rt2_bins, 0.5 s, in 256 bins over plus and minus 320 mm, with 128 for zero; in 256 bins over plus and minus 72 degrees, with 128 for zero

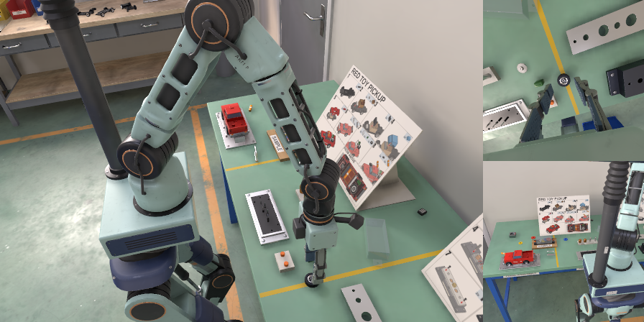R 358 -199 68, -1 -1 -100, -7 -100 1, 54. Base. Camera 148 -687 835, 10 77 -63, 98 -20 -9

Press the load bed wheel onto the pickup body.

0 127 128 118 128 128 128 156 128 128 128
